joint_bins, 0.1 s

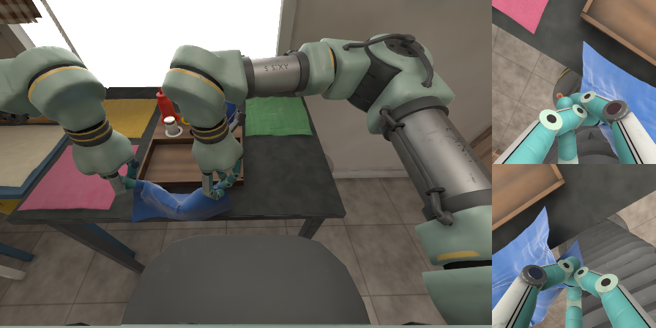R joints 98 4 -86 109 -119 118 34, 361 46 134, 0 -9 -100, -85 -52 5, 10, tips 0 -1 146, -13 2 141, -22 13 145. L joints 106 57 -95 133 -118 117 8, 354 270 133, -1 9 -100, 88 -47 -6, 5, tips 0 1 144, -18 11 133, 7 -6 136. Torso joints 281. Base. Head 0 50. Camera 102 3 511, 64 0 -77, 0 -100 0

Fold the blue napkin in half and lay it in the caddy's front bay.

127 128 127 128 127 127 129 20 128 128 128 128 128 128 128 128 128 126 128 127 128 127 127 129 0 128 128 128 128 128 128 128 128 128 128 128 128 128 128 128
